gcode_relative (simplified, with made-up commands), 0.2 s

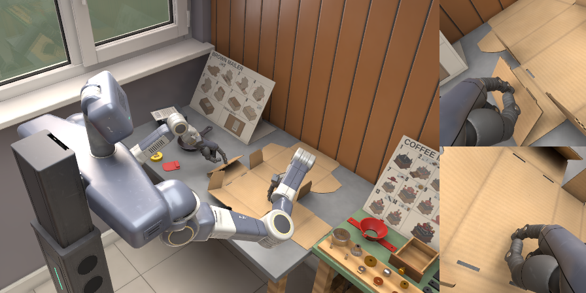R 595 -195 31, -7 -29 -96, 20 93 -30, 0, tips 33 78 94, 29 110 121, 5 40 64, -10 38 59, -22 38 55. L 532 120 63, -9 -20 -97, -98 20 5, 0, tips 33 -78 94, 29 -109 121, 6 -41 64, -10 -38 59, -22 -38 55. Base. Camera -393 -818 1175, 57 55 -61, 70 -72 1

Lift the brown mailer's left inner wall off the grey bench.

T2 G91 G1 X-2.2 Y-23.1 Z5.7 A2.8 B0.2 C0.4 S0.0
T2 M100 (index) 1.1 0.2 -0.6
